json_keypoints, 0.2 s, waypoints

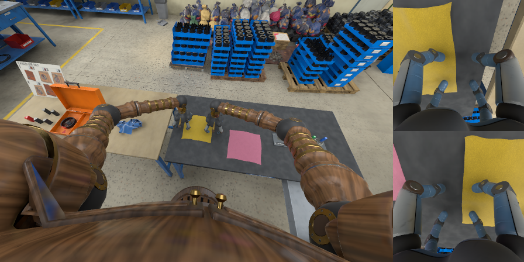R 688 -46 828, 6 -6 -100, 71 70 0, 91, tips 0 -55 178, 56 0 179, 0 56 179, -56 0 179. L 692 212 828, 6 6 -100, -70 71 0, 92, tips 0 56 179, 56 0 179, 0 -56 179, -56 0 179. Base. Camera 105 11 1743, 50 7 -86, 15 -99 0
{"right": {"points": [680.8, -38.7, 947.5, 647.9, -85.4, 828.2, 727.5, -7.2, 827.8], "thumb": [0.0, -55.4, 178.5], "index": [56.0, 0.1, 179.2], "middle": [0.0, 55.7, 178.7], "ring": [-56.3, -0.1, 179.1]}, "left": {"points": [684.6, 204.8, 947.3, 652.7, 251.5, 827.5, 731.8, 171.7, 828.0], "thumb": [0.0, 55.8, 178.6], "index": [56.3, 0.0, 179.0], "middle": [-0.1, -56.2, 178.7], "ring": [-55.7, 0.4, 178.8]}, "base": [0.0, 0.0, 0.000]}

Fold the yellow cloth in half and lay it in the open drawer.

{"right": {"points": [681.1, -39.3, 943.7, 648.3, -85.9, 824.2, 727.8, -7.8, 824.0], "thumb": [0.0, -55.3, 178.5], "index": [55.7, 0.1, 179.1], "middle": [-0.2, 55.4, 178.7], "ring": [-56.2, -0.3, 178.7]}, "left": {"points": [684.9, 205.4, 943.7, 653.1, 252.1, 823.9, 732.0, 172.5, 824.4], "thumb": [0.0, 56.1, 178.6], "index": [56.1, 0.1, 179.0], "middle": [0.0, -56.8, 178.7], "ring": [-55.5, 0.4, 178.8]}, "base": [0.0, -0.1, 0.000]}
